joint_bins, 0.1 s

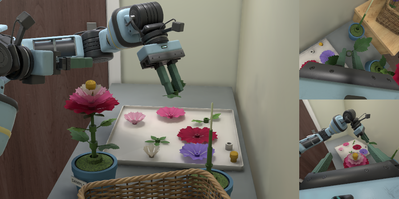R joints 94 35 -30 138 -109 65 21, 418 -35 351, 43 88 -21, 90 -42 10, 110. L joints 117 33 -61 87 -98 80 6, 643 119 246, 41 -44 -80, -72 -69 0, 20. Torso joints 363. Camera 741 -951 619, -14 93 -35, 99 15 0

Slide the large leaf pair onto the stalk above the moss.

128 128 128 128 128 128 128 255 136 114 126 110 125 130 130 38 128
